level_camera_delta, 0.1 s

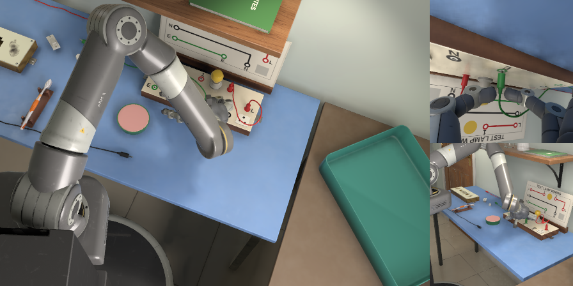R 116 1336 761, -4 62 78, -100 4 -9, 12, tips 0 -20 157, 30 123 158, 0 15 160, -30 126 155. Base. Camera 1410, 10 90 42, 99 -11 0

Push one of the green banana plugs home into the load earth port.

R500496501500500500501t500501500i500501499m500501500r500499501 B500500500
